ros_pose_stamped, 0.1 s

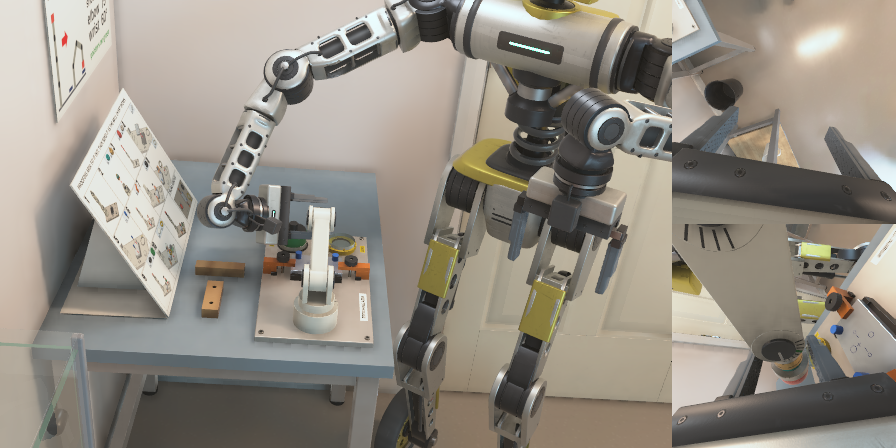R 291 -288 117, -81 55 -21, 42 28 -87, 57. L 528 235 353, 0 0 -100, 0 100 0, 110. Base. Camera 1469 452 936, -74 -44 -51, -55 83 8
right_pose: {position: {x: 0.2908, y: -0.2876, z: 0.1168}, orientation: {x: -0.582, y: -0.518, z: 0.152, w: 0.608}}
right_gripper: {position: 0.0566}
left_pose: {position: {x: 0.5282, y: 0.2349, z: 0.3532}, orientation: {x: 0.000, y: 1.000, z: 0.000, w: 0.000}}
left_gripper: {position: 0.1100}
base: {forward: 0.0000, left: 0.0000, turn_left: 0.000}

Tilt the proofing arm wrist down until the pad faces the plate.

right_pose: {position: {x: 0.2908, y: -0.2875, z: 0.1172}, orientation: {x: -0.582, y: -0.518, z: 0.151, w: 0.608}}
right_gripper: {position: 0.0216}
left_pose: {position: {x: 0.5283, y: 0.2350, z: 0.3532}, orientation: {x: 0.000, y: 1.000, z: 0.000, w: 0.000}}
